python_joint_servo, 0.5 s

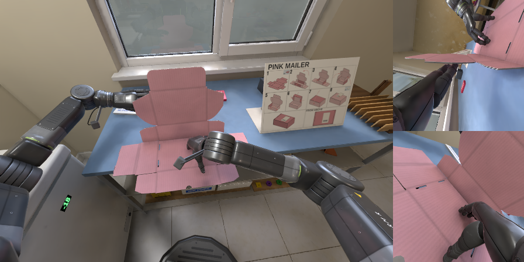R joints 69 18 -72 114 35 -84 52, 448 55 16, 2 1 -100, 84 54 2, 96, tips 15 -12 123, 21 106 124, 5 105 126, -13 107 122, -28 102 103. L joints 67 54 -48 68 131 -64 -111, 631 301 104, 60 -37 -71, 12 92 -38, 28, tips 54 -105 74, 27 -143 97, 4 -153 102, -18 -145 97, -40 -120 89. Torso joints 187. Base. Head 7 38. Camera 156 12 489, 68 9 -73, 11 -99 -2
right.servo_j([1.207, 0.320, -1.262, 1.993, 0.620, -1.463, 0.906])
right.gripper.move(0.096)
right.move_thumb(0.015, -0.012, 0.123)
right.move_index(0.021, 0.106, 0.124)
right.move_middle(0.005, 0.105, 0.126)
right.move_ring(-0.013, 0.107, 0.122)
right.move_little(-0.028, 0.102, 0.103)
left.servo_j([1.176, 0.943, -0.832, 1.179, 2.291, -1.115, -1.930])
left.gripper.move(0.028)
left.move_thumb(0.054, -0.105, 0.074)
left.move_index(0.027, -0.143, 0.097)
left.move_middle(0.004, -0.153, 0.102)
left.move_ring(-0.018, -0.145, 0.097)
left.move_little(-0.040, -0.120, 0.089)
torso.move(0.187)
base.move(0.000, 0.000, 0.000)
head.move(0.115, 0.664)

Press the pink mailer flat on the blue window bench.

right.servo_j([1.207, 0.316, -1.263, 1.976, 0.635, -1.466, 0.899])
right.move_middle(0.003, 0.108, 0.126)
right.move_ring(-0.012, 0.107, 0.122)
right.move_little(-0.028, 0.104, 0.102)
left.servo_j([0.980, 1.150, -0.720, 1.584, 2.386, -1.008, -2.211])
left.gripper.move(0.029)
left.move_thumb(0.057, -0.104, 0.073)
left.move_little(-0.040, -0.122, 0.085)
head.move(0.114, 0.665)
